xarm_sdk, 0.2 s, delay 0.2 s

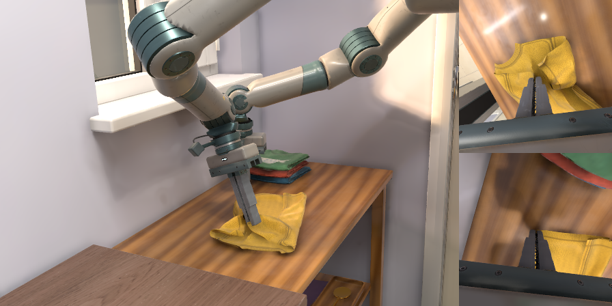R 576 112 795, 0 -1 -100, -82 -57 0, 3. L 391 264 818, -34 -5 -94, 94 4 -34, 3. Base. Camera -388 1035 1285, 71 -65 -27, -68 -73 -5
right.set_servo_cartesian([576.1, 112.0, 794.6, 179.8, -0.2, -55.6])
right.set_gripper_position(20)
left.set_servo_cartesian([390.8, 263.8, 818.2, -160.0, 2.1, 93.4])
left.set_gripper_position(21)
base.move(0.0, 0.0, 0.0)

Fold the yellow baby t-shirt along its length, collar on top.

right.set_servo_cartesian([576.0, 111.7, 793.3, 179.8, -0.2, -55.7])
right.set_gripper_position(15)
left.set_servo_cartesian([390.6, 261.6, 815.2, -158.8, 2.2, 93.2])
left.set_gripper_position(0)
base.move(0.1, 0.1, 0.0)
